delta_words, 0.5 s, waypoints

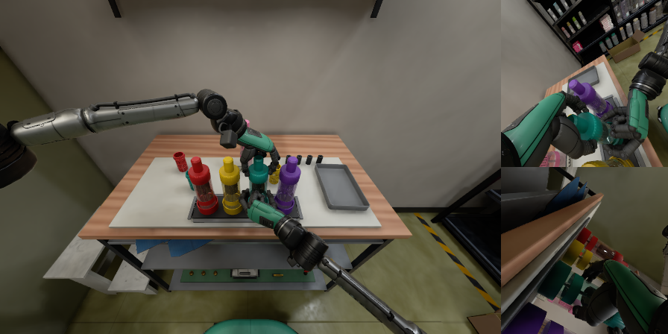R 26 423 343, -1 11 99, -100 0 -1, 49, tips 14 16 124, 23 80 125, 6 80 125, -10 43 56, -22 41 51. L 24 325 348, 0 100 -1, -97 0 -25, 51, tips 15 -14 124, 24 -78 125, 6 -80 125, -9 -40 62, -21 -40 56. Base. Head 0 38. Camera 521, 0 67 75, 100 0 0

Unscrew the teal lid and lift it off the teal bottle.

R right 1 tipaway 0 close 15t505543484i499477495m500477493r500500500l501499500 L away 1 tipaway 1 ccw 53 tipleft 1 close 13t502495500i499504500m500506500r499499496l500499497 B500500500
